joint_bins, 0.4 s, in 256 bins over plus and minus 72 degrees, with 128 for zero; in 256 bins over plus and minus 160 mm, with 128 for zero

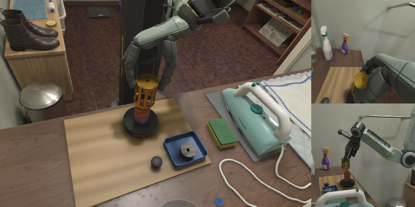R joints 26 6 120 -42 -107 87, 431 -326 198, 30 -22 -93, -59 -81 0, 50, tips 19 21 149, 31 90 150, 8 90 150, -13 51 67. Torso joints 776. Camera 727 -541 532, -50 44 -74, 51 85 15

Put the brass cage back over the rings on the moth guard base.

127 126 131 128 128 128 78 128 128 128 128 128 128 128 128 128 128 128 128 128
